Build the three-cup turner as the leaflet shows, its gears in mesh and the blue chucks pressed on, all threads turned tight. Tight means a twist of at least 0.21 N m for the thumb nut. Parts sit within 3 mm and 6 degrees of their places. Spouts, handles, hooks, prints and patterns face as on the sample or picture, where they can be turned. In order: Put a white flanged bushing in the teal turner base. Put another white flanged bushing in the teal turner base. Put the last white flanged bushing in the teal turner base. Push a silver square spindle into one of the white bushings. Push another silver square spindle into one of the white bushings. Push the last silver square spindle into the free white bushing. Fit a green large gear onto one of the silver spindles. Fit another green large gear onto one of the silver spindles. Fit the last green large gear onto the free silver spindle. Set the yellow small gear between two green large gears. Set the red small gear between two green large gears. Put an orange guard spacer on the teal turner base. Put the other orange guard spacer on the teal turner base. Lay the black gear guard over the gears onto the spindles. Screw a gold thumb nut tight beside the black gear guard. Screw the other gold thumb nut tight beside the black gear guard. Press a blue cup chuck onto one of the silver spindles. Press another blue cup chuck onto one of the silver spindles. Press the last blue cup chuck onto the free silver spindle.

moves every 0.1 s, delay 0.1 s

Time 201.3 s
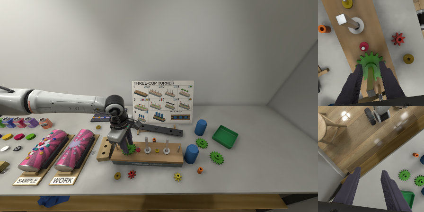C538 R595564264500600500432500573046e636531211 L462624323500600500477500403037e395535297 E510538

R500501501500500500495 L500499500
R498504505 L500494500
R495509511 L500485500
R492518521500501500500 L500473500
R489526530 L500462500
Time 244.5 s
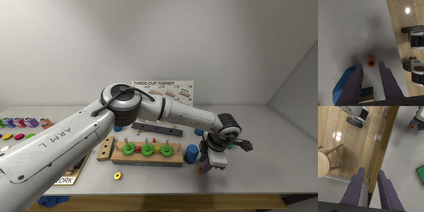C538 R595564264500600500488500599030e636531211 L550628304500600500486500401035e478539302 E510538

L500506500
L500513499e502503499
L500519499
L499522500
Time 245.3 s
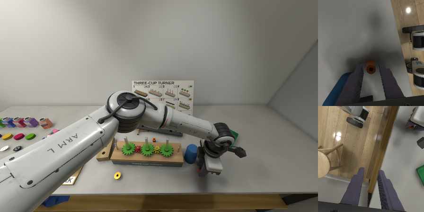C538 R595564264500600500488500599030e636530212 L550638303500600500486499401035e480544301 E510538

L500500500501500500465
hold
hold
hold
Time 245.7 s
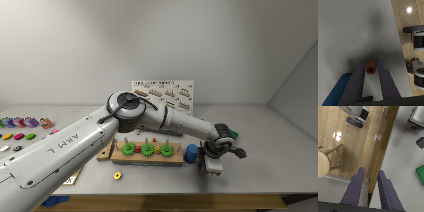C538 R595564264500600500488500599030e636530212 L550638303500600500486500401019e480544301 E510538

hold
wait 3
L495491498
L488482496
L475476492500498500500
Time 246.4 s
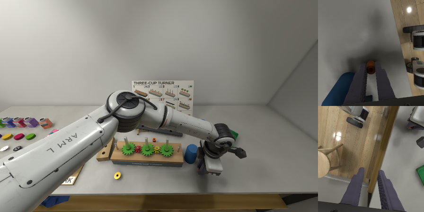C538 R595564264500600500488500599030e636530212 L549637303500600501486501401018e479543301 E510538

L463473489499497500500
L460471495499497500500
L462469504499497501500
L468468516499497501500
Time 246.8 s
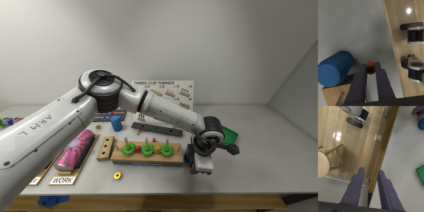C538 R595564264500600500488500599030e636531212 L535625300501600501489501401018e464531307 E510538

L475468526499497501500
L483471534499497501500
L490475537500497501500
L495482529
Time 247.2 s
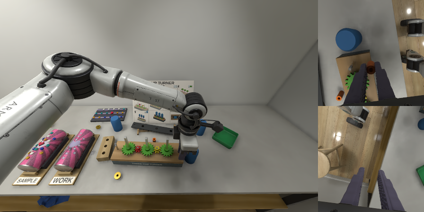C538 R595564264500600500488500599030e636531212 L524611310500600500494500400018e451524309 E510538

L497489518
L498495509501499500500
hold
hold
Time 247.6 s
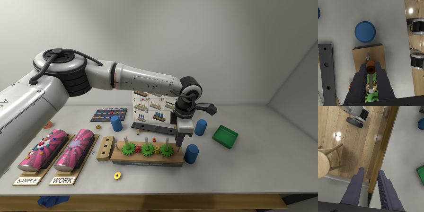C538 R595564264500600500488500599030e636531212 L522606319500600500496500400018e449523309 E510538

hold
L506504502
L511508504
L508509503500500501500
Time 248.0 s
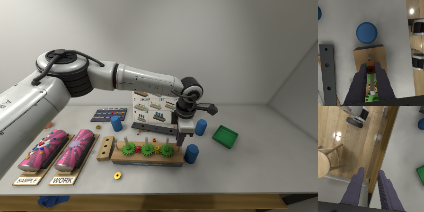C538 R595564264500600500488500599030e636530212 L523607320500600500497500400018e450523309 E510538

L503508501
L500506500
L500506501
L500505501
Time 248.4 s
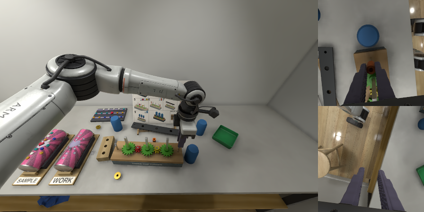C538 R595564264500600500488500599030e636530212 L525610321499600501496501400018e453525309 E510538

hold
hold
hold
L500503500
L500506500
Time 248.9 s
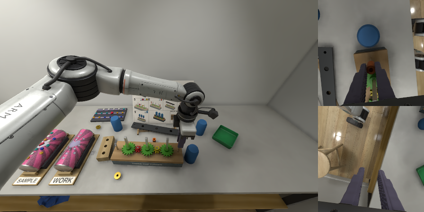C538 R595564264500600500488500599030e636530212 L525611321499600501496501400018e453526309 E510538

L500511500
L500515500
L500518500
L500518500
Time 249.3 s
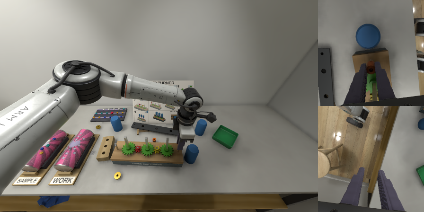C538 R595564264500600500488500599030e636531212 L525617321499600500497500400018e454528310 E510538

L500516500
L500513499
L500509500
L500505500
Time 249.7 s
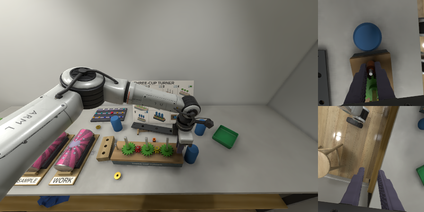C538 R595564264500600500488500599030e636531212 L525623321499600500497500400018e455532310 E510538

hold
hold
L500500500
L500500500500500500513
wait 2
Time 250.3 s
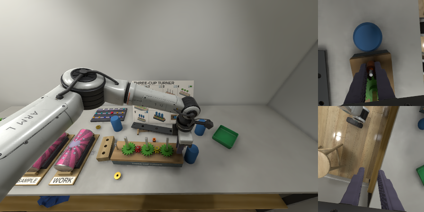C538 R595564264500600500488500599030e636530212 L525624321499600501496501400020e455533310 E510538

hold
L500498500
L500493500
L500486500
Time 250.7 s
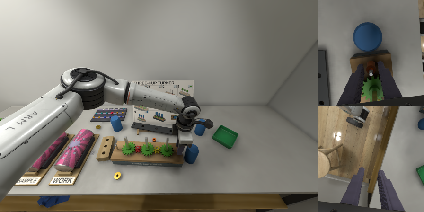C538 R595564264500600500488500599030e636530212 L525623321499600501497501400031e455533310 E510538

L500475502e497485499
L499468506500498500503e496481498
L493471519499491500500e495486499
L487479532499485500500
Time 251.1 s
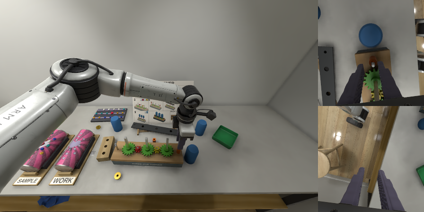C538 R595564264500600500488500599030e636531212 L524612323499600501500501400031e453527310 E510538

L480489538500483500500
L475498538500482500500
L472506534500482500500
L471513527501482500500
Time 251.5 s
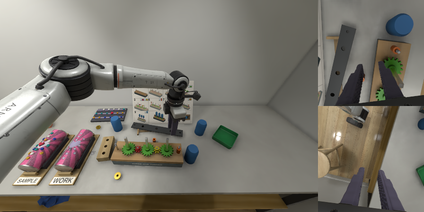C538 R595564264500600500488500599030e636531211 L515608340499600500526500404034e448526310 E510538

L470521516501483500500
L469528507500485500500
L470532500500486499500
L473531496501487499500
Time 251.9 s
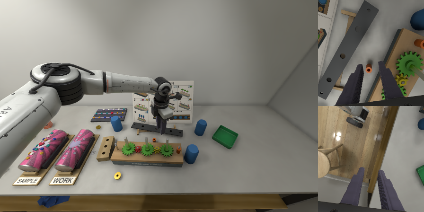C538 R595564264500600500488500599030e636531211 L501619345500600500550500413034e439530311 E510538

L480524496500491500500
L488515498500495500500
L495506499
hold
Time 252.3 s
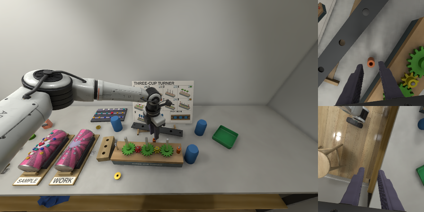C538 R595564264500600500488500599030e636531211 L493628344501600500560500420034e431534311 E510538

L500500500500500501500
hold
hold
L500506500
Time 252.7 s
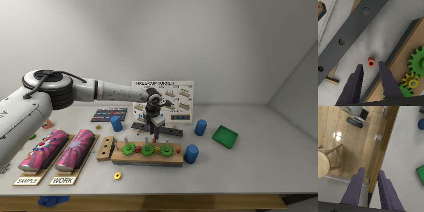C538 R595564264500600500488500599030e636531211 L493628344500600500560500420034e431534311 E510538

L500514500
L500520500
L500522499
L500518499
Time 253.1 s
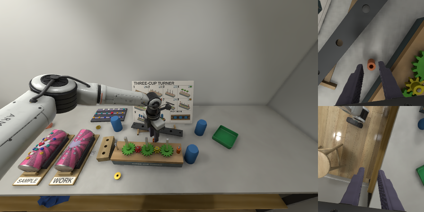C538 R595564264500600500488500599030e636531211 L493635344500600500560500420034e432537311 E510538

L500510500
hold
hold
L500500500500500500466
hold
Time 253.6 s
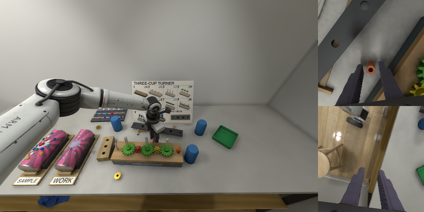C538 R595564264500600500488500599030e636531211 L493639344500600500560500420034e433540311 E510538

hold
hold
hold
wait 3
L498490501e498490499
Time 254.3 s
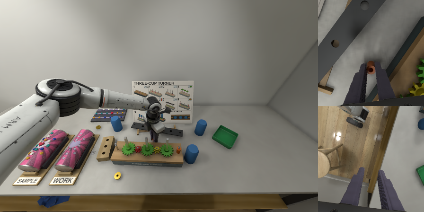C538 R595564264500600500488500599030e636531211 L493639344500600500560500420018e433540311 E510538

L494480502
L485470504500501500500
L478463506500502500500
L474460507499503500500
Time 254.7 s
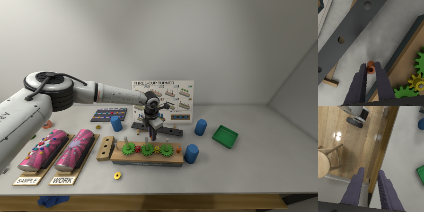C538 R595564264500600500488500599030e636531212 L490630345500600501559501420018e429534311 E510538

L473461506499503500500
L471466503
L470471498500502501500
L468478491500503501500
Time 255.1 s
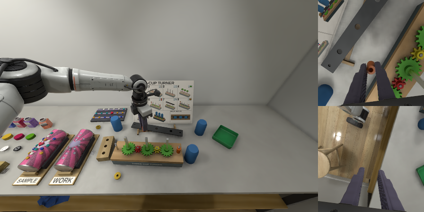C538 R595564264500600500488500599030e636531212 L478614347500600500556500417018e417526307 E510538

L466485485499503500500
L464492479499503500500
L462497474499504501500e463495477
L461499472499504501500
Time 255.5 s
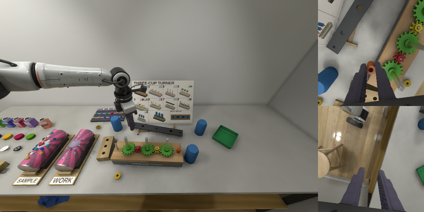C538 R595564264500600500488500599030e636531212 L463606341500600500552500415018e402523299 E510538

L463500471499503500500
L470501471499503500500
L479500474
L490500485500501501500
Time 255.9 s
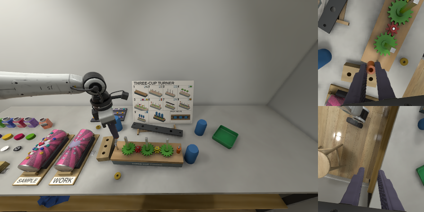C538 R595564264500600500488500599030e636531212 L447606328501600500548500412018e386524287 E510538

hold
L500500500
hold
hold
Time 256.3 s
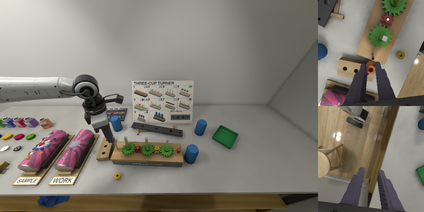C538 R595564264500600500488500599030e636531211 L444606324500600500547500412018e383524284 E510538

L505504500
L510508499
L508509499
L502507500
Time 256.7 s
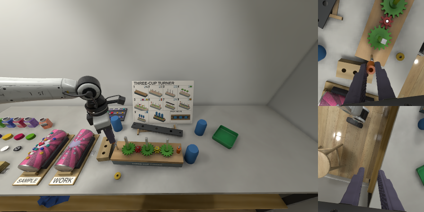C538 R595564264500600500488500599030e636531212 L447608324499600500547500412018e384525286 E510538

L499506500
L500506500
L500505500
hold
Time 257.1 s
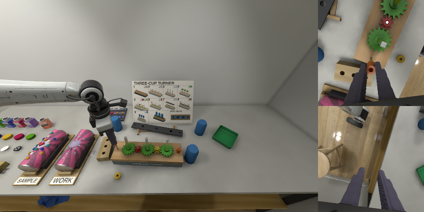C538 R595564264500600500488500599030e636531212 L447611324500600500547500412018e385526286 E510538

L500501500
hold
hold
hold
L500502500
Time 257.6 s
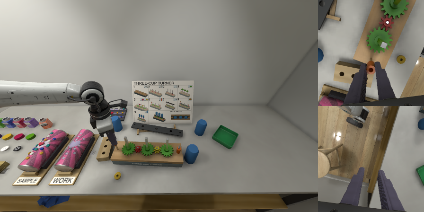C538 R595564264500600500488500599030e636531212 L447612324500600500547500412018e385526286 E510538

L500505500
L500510500
L500515500
L500518500e502503503
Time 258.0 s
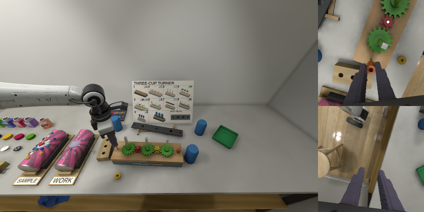C538 R595564264500600500488500599030e636531212 L447615324499600500547500412018e385527287 E510538

L500518500
L500516500
L500513500
L500509500
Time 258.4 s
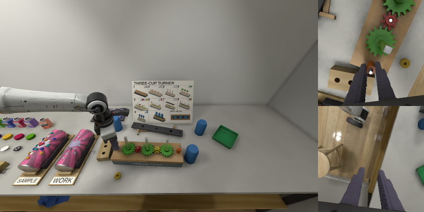C538 R595564264500600500488500599030e636531212 L447622324500600500547500412018e386529289 E510538

L500505500
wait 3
L500500500500500500513
hold
hold
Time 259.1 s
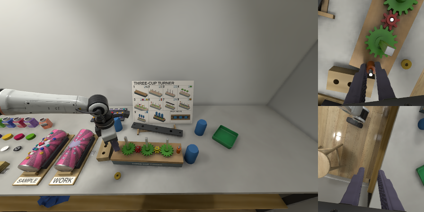C538 R595564264500600500488500599030e636531212 L447624324500600500547500412018e386530289 E510538

hold
L500499500
L500492500
L500483500
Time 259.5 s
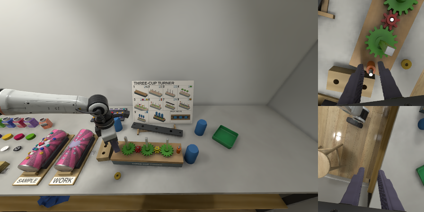C538 R595564264500600500488500599030e636531212 L447624324500600500547500412031e386530289 E510538

L500472500500501500500
L500462501500502500531
L501456501500504500500e499483494
L505456504499506500500
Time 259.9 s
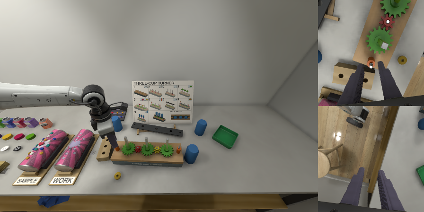C538 R595564264500600500488500599030e636531212 L447612324500600501545501411031e385526286 E510538

L515467512499509500500
L525480521500511500500
L532492529500512501500
L537499533500513500500
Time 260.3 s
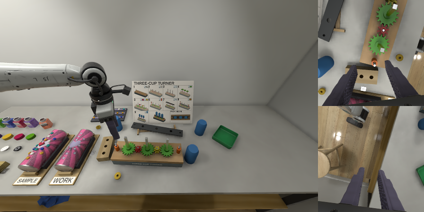C538 R595564264500600500488500599030e636531212 L453597329500600500533500406062e390520290 E510538

L539502534500513500500
L538505533501513500500e544501524
L536512531501512499500e543505521
L533519529501511499500
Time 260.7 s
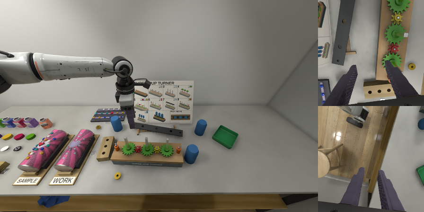C538 R595564264500600500488500599030e636531212 L470598344499600499514500401062e409519302 E510538

L529527527501511500500
L526534525501511500500
L525539523501510499500
L524542522501509499500
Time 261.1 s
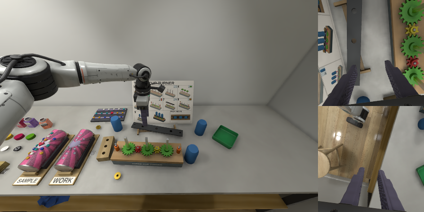C538 R595564264500600500488500599030e636531212 L484609355499600499497499400062e427527309 E510538

L522541521501509500500
L520538519502509500500
L515528515502507500500
L509518510501504500500
